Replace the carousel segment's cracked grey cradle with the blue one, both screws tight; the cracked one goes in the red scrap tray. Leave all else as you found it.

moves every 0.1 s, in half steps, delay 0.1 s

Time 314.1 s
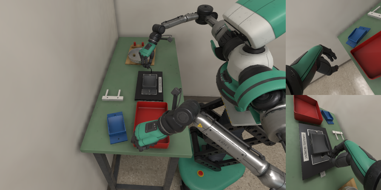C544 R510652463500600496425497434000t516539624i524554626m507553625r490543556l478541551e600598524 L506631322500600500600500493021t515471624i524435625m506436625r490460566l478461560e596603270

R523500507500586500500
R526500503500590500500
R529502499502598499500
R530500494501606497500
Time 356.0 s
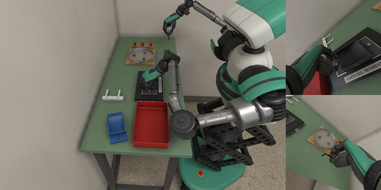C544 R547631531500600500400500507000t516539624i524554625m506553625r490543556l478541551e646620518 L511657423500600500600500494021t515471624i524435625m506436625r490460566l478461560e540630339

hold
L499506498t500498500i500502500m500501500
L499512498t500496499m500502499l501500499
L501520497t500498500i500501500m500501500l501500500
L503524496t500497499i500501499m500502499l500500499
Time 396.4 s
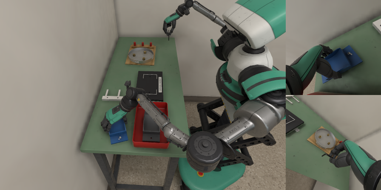C544 R547631531500600500400500507000t515539624i524554625m506553625r490543556l478541551e646619518 L469667367500600500597500524076t515500625i521409626m504409626r488409621l472410609e546616305

Lt500480500i499510500
Lt499479500i499511500m501505499l500502501
hold
L500496500
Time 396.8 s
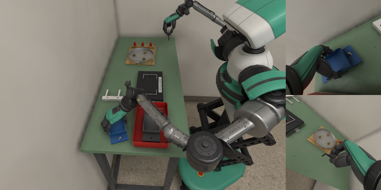C544 R547631531500600500400500507000t515539624i524554625m506553625r490543556l478541551e646619518 L469667367500600500597500524075t516499625i521409625m504409625r487409621l472410609e546616305

Lt499480500r500504500l501501500
hold
hold
L502496499
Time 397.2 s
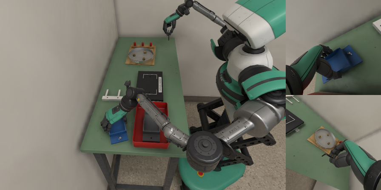C544 R547631531500600500400500507000t515539624i524554625m506553625r490543556l478541551e646619518 L469667367500600500597500524075t516499625i521409625m504409625r487410621l473411609e546616305

L502494499t498479500i500511501m500505500l500499500
L500490500
L500482500
L500466500e497480499
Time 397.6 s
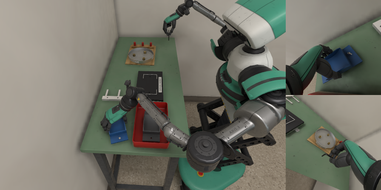C544 R547631531500600500400500507000t515539624i524554625m506553625r490543556l478541551e646619518 L469665367500600500597500524075t515499625i521409626m504409625r487410621l473410609e546616305

L501450502
L505432506499502498500
L511426517
L524442540500504500500
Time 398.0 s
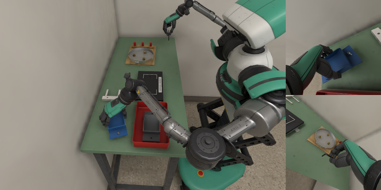C544 R547631531500600500400500507000t515539624i524554625m506553625r490543556l478541551e646619518 L469654368500600500597500523075t515499625i521409626m504409625r487409621l473409609e546611305

L538468564500508500500
L545488578500510500500e484492530
L548496586500510500500e481494538
L551498587500510500500e481498543
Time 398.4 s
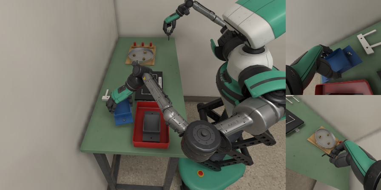C544 R547631531500600500400500507000t515539624i524554625m506553625r490543556l478541551e646619518 L477648382500600500598500518075t515499625i521409626m504409625r487409621l473409609e543609310

L553498586500510500500e481500547
L552498588500510500500e482500551
L551498587502510499500e482500555
L551498587502510499500e484498559
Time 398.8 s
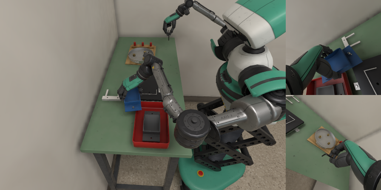C544 R547631531500600500400500507000t515539624i524554625m506553625r490543556l478541551e646619518 L490648403500600500600500509075t515499625i521409626m504409625r487409621l473409609e538608323

L553500586499510498500e486500562
L551498587500510500500e488498568
L551498587500510500500e491498569
L551496587500512500500e496498569
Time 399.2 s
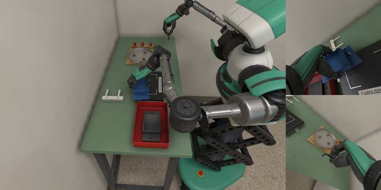C544 R547631531500600500400500507000t515539624i524554625m506553625r490543556l478541551e646619518 L499648420500600500600500503075t515499625i521409626m504409625r487409621l473409609e536608334

L552500584502510499500e499500572
L546508576502508499500i500511500r501504500l499500500e503502565
L538520564500508500500
L523528538
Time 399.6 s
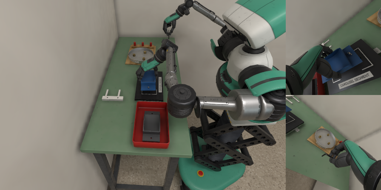C544 R547631531500600500400500507000t515539624i524554625m506553625r490543556l478541551e646619518 L510650437500600500600500496075t515499625i521409626m504409625r488409621l472410609e536608349

L508530512
L502518499
Rt500516494m499493497
hold
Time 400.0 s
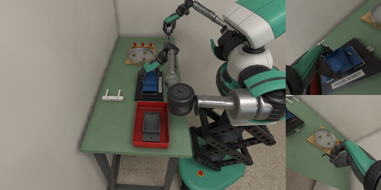C544 R547631531500600500400500507000t515539624i524554625m506553625r490543556l478541551e646619518 L512655440500600500600500494075t515499625i521409626m504409625r488409621l472410609e537611353

hold
L500498500
hold
hold
hold
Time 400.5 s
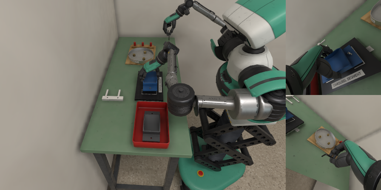C544 R547631531500600500400500507000t514539624i524554625m506554626r490543556l478541551e646619518 L512655440500600500600500495075t515499625i521409626m504409625r488409621l472410609e536611353

L500504500494502510500l500499499
L498510501488504517500
L498514501490502512500
L500514500495500504500
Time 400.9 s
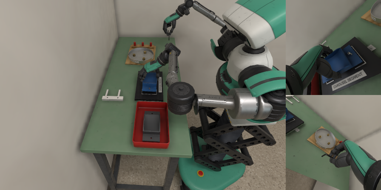C544 R547631531500600500400500507000t514539624i524554625m506554626r490543556l478541551e646619518 L511656440493600495599507493075t515499625i521409626m504409625r488409621l473410609e537610354

L502510499
Rt502516494m500491495 L501506497
L503504501
L504502505
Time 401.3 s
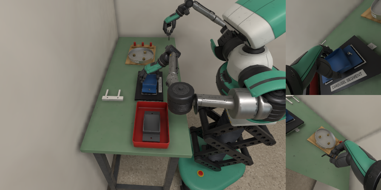C544 R547631531500600500400500507000t514539624i524554625m507554626r490543556l478541551e646619518 L511659440492599494599508493075t515499625i521409626m504409625r488409621l473410609e537611355

L505498506
L506498504
L503500501502500495500
L500504500504500489500
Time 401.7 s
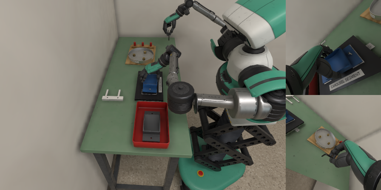C544 R547631531500600500400500507000t515539624i524554625m507553625r490543556l478541551e646619518 L512659441492599494599507493075t515499625i521409626m504409625r488409621l473410609e537611356

L497506499504500489500
L496506497504502489500
L494502496503502492500
L496500495501500497500
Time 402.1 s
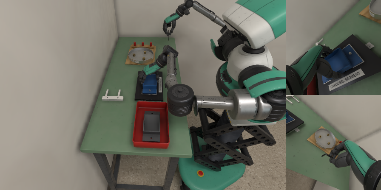C544 R547631531500600500400500507000t515539624i524554625m507553625r490543556l478541551e646619518 L511661441500600496600499492075t515499625i521409626m504409625r488409621l473410609e537613355

Lt500478500m500505500l499497499
L502500499
L503500501
hold
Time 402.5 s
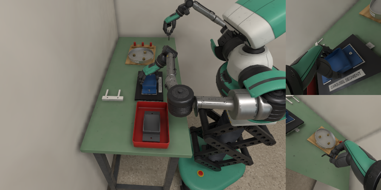C544 R547631531500600500400500507000t515539624i524554625m507553625r490543556l478541551e646619518 L511661440501600496600499493075t515499625i521409626m504409625r488409621l472409609e537613354

Lt500479500l500502501
L500498500
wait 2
Lt500489501i500505501m500503500r500502500l501500500
Lt499500500i500501500m500500501r500499500l500499500
Lt500501500i500499500m500499500
Lt500501500i500499500m500498500r500498500l500498499
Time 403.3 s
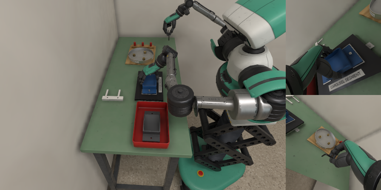C544 R547631531500600500400500507000t515539624i524554625m507553625r490543556l478541551e646619518 L511661440501600496600499493077t515500625i521408626m504408626r488409621l473409609e537614354

Lt500501500i500498500m500498499r500498500
Lt500502500i500497500m500497500r500497500l499496499
Lt500509499i500490500m500490500r500491500l499488495
Lm500490500
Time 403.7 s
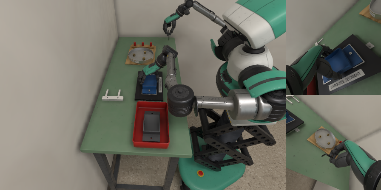C544 R547631531500600500400500507000t515539624i524554625m507553625r490543556l478541551e646619518 L511661440501600496600499493082t515503625i521405626m504405625r488406621l472408608e537613354

Lr500493500l500491496
Lt500501500i500498500r500496500
Lr500497500
Rt503516494i499493498
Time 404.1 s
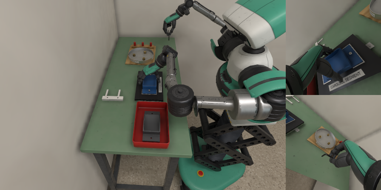C544 R547631531500600500400500507000t515539624i524554625m507553625r490543556l478541551e646619518 L511661440501600496600499493096t515510624i521396625m504396625r488397621l472398604e537613354

hold
hold
L500486500e498484501
L500470500e497480499
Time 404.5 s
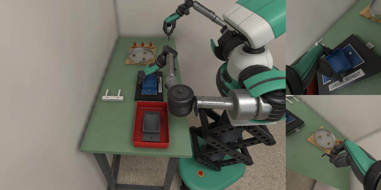C544 R547631531500600500400500507000t516539624i525554626m507553625r490543556l478541551e646619518 L511661440501600496600499493096t515510624i521398625m504396625r488396621l472398604e537613354

L500454500e498478501
L502446499
L500454500
L500472500
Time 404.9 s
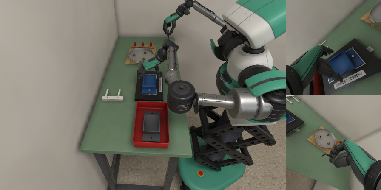C544 R547631531500600500400500507000t516539624i525554626m507553625r490543556l478541551e646619518 L511651440501600497600499493096t515510624i521398625m504396625r488396621l472398604e537609354

L500486500
hold
hold
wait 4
L500474500
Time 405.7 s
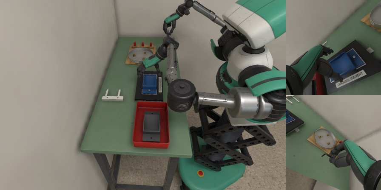C544 R547631531500600500400500507000t516539624i525554626m507553625r490543556l478541551e646619518 L511648440501600496600499493096t515510624i521398625m504396625r488396621l472398604e537607355

L500446496
L500432482
L499434461e497464466
L495454431e496456433
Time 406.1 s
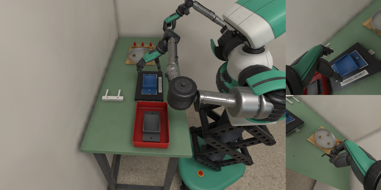C544 R547631531500600500400500507000t516539624i525554626m507553625r490543556l478541551e646619518 L511637438501600497600499493096t515510624i521398625m504396625r488396621l472398604e536604354

L496478404e498472405
L496494391502500499500e504498389
L496496386e512506387
L496498386e522508389
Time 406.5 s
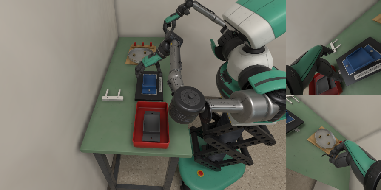C544 R547631531500600500400500507000t516539624i525554626m507553625r490543556l478541551e646619518 L510633418500600498600500493096t515510624i521398625m504396625r488396621l472398604e536598335

R501498497501498502500 L496498386500500500500e532510391
R497500486504490505500 L496498386e542510393
R490504469507478505500 L496500386e550512398
R479508452506462504500t501516494m498492496e488504503 L494496387e558512401
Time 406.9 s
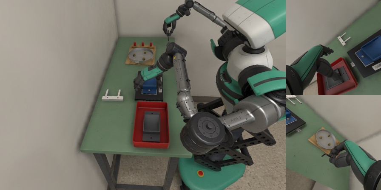C544 R547631529498600502400498501000t516539624i525554626m507553625r490543556l478541551e646620518 L509632393500600498600500493096t515510624i521398625m504396625r488396621l472398604e543600311

R472514438504448503500 L494498387e566514408
R467516432501440502500 L494498387502498499500e577514412
R467514432500440500500 L495496389
R467514432500440500500i498492497m500493497 L497498388500500500500
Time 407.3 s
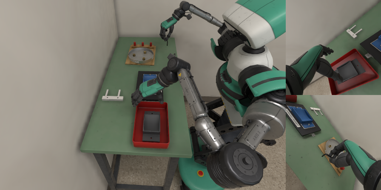C544 R540634516496600503407497463000t515539624i525554626m506553625r490543556l478541551e642619520 L508632369500600500600500493096t515510624i521398625m504396625r488396621l472398604e557603290

R467516432498440501500 L496498386
R465516432498440501500 L496496386
R465516432500440500500 L497498393
R467516432500440500500 L496498418
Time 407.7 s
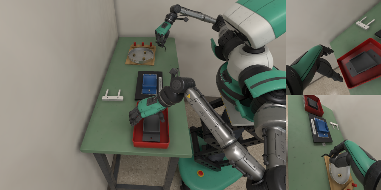C544 R532638499495600500437497422000t515539624i525554626m506554626r490543556l478541551e628611525 L507631342500600500600500493096t515510624i521398625m504396625r488396621l472398604e582604274

R467514432498440501500 L497498448
R465516432498440501500 L498498477
R465516432500440500500 L499500494
R465516432500440500500
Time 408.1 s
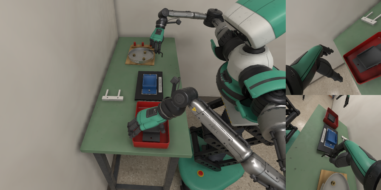C544 R525641486496600498472497404000t515539624i525554626m506554626r490543556l478541551e615604526 L507631335500600500600500493096t515510624i521398625m504396625r488396621l472398604e588603272

R467516432499440503500e404460480
R467516432499440503500e401464470
R467514432501440502500e397470461
R467518432500440500500e399478451
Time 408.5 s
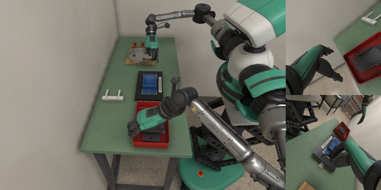C544 R518645471497600496518497402000t515539624i525554626m506554626r490543556l478541551e594595522 L507631335500600499600500493096t515510624i521398625m504396625r488396621l472398604e588603272

R468516433500438500500e403484442
R479518443500428500500e412492438
R494520456501422502500e421500438
R503516474499434503500e447504455
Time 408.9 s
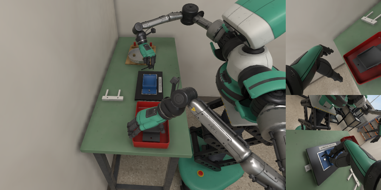C544 R512649458499600495564496423000t515539624i525554626m506554626r490543556l478541551e572592510 L506631335500600499600500493096t515510624i521398625m504396625r488396621l472398604e587604272

R506512488500454500500e470500470
R503506496500478500500
R500500500500494500500
hold
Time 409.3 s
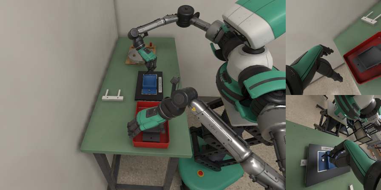C544 R513651456501600494583496444000t515539624i525554626m506554626r490543556l478541551e564592503 L507631335500600499600500493096t515510624i521398625m504396625r488396621l472398604e587604272

Ri497491496m500492496
hold
hold
hold
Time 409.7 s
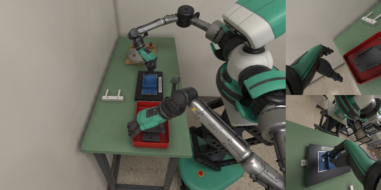C544 R513651456501600494583496444000t515539624i524553625m507554626r490543556l478541551e564592503 L507631335500600499600500493096t515510624i521398625m504396625r488396621l472398604e587604272

R488508490497500495500
R476518483497500488500
R477516485497500490500
R486508489497500495500
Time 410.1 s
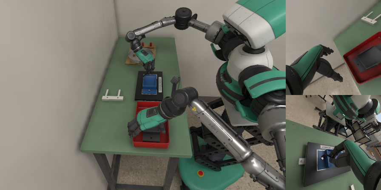C544 R510654453506600493582491444000t515539624i524553625m507554626r490543556l478541551e560594499 L507631335500600499600500493096t515510624i521398625m504396625r488396621l472398604e587604272

hold
R500500500
hold
hold
